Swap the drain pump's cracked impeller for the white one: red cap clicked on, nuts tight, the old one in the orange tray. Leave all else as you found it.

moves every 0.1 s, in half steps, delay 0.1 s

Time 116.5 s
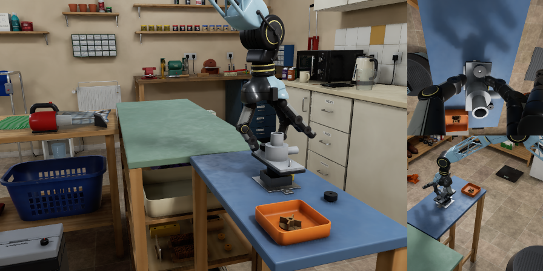C515 R541566461506600502596494528036t500470676i530625657m500529678r470622659e459433404

R498504548m500499500
R486498562m500501500
R496502565t500506499
R464502532t500509498
R421498494t500508498
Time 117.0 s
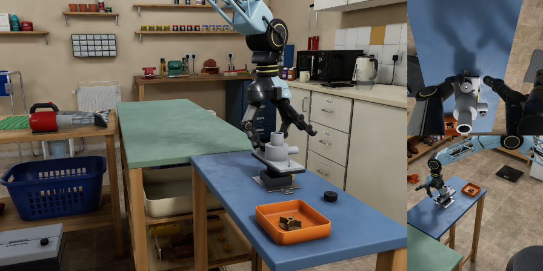C515 R541567473505600501596495528039t500466676i530625657m500528678r470622659e459439409

R445494466t500503499
R503498453t500500501
R524502445t500499501
R514500438
R535500464m500492499
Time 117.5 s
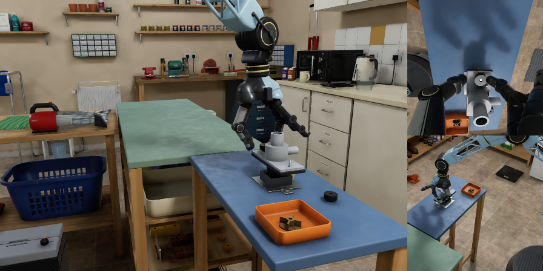C515 R534566463506600502596493528043t500470676i530625657m500536679r470622659e455430405

R568502502m500490499e538540507
R547508533m500496500
R498504548m500499500
R488498561t500502499m500501500
R498504564t500506499
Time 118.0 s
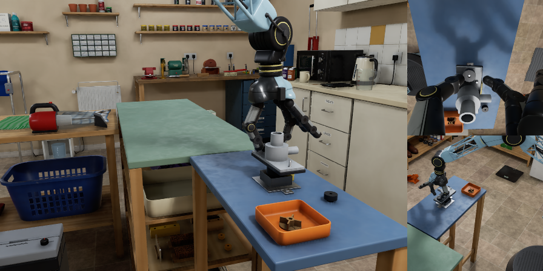C515 R541566466505600502596495528041t500463677i530625657m500528678r470622659e460436406

R464504532t500509498
R422498493t500508498
R447494465t500502499
R503498450
R523502443
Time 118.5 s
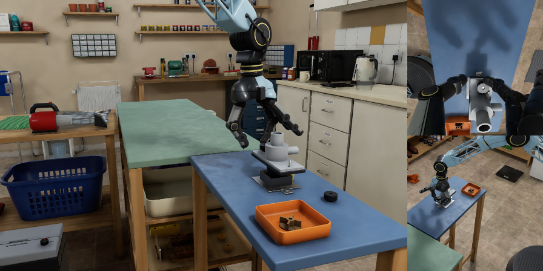C515 R532566468506600502596493528034t500471675i530625657m500528678r470622659e453433408

R514500438
R539500459m500493499
R571504495m500488498
R548506532m500494499
R493504548m500499500
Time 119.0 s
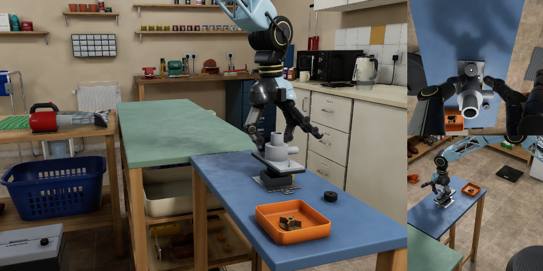C515 R543567461505600502596494528035t500470675i530625657m500528678r470623659e459433404

R463498555t500501500
R458502561502496499500
R474504532500466503500t500505500m500501500
R496502478496434508500t500503500
R512498459496416508500t500501500e543494464
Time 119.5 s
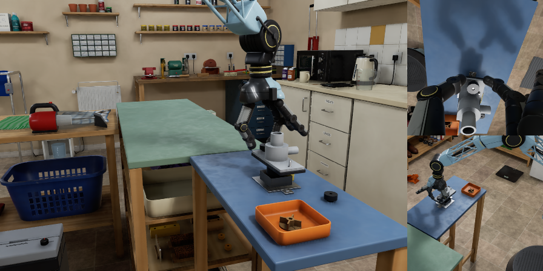C515 R537568470504600501589496545036t500469676i530625657m500528678r470623659e458436408

R506500478498408504500e535496467
R499500498498420501500e527498475
R500498500500456500500
hold
hold
